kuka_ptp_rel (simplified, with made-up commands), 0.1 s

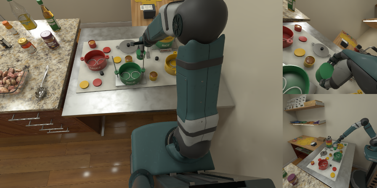R joints -10 28 110 6 14, 621 124 157, -2 14 -99, 100 -1 -2, 53, tips 15 12 124, 24 80 125, 6 81 125. Torso joints 712. Base. Head -4 62. Camera 4 169 764, 46 -3 -88, -7 -100 0

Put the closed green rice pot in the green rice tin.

PTP_REL {A1 -2.31, A2 -0.69, A3 1.72, A4 -1.53, A5 -0.18}
GRIP(38.4)
